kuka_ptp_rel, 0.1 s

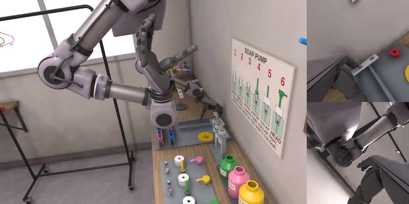R joints -60 -4 128 7 109 -10, 70 -301 657, 60 -28 75, -75 12 65, 96, tips 15 -12 123, 26 105 124, 5 106 125, -16 106 122, -40 102 103. L joints -12 3 68 10 -19 -9, 337 294 52, 0 0 -100, -100 4 0, 96, tips 15 12 123, 25 -101 126, 5 -106 125, -11 -40 66, -27 -38 59. Torso joints 769. Base. Camera -4 -820 747, 1 90 -44, 99 -8 -14

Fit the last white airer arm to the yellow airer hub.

L: PTP_REL {A1 0.39, A2 0.03, A3 -0.81, A4 0.33, A5 0.42, A6 -0.34}
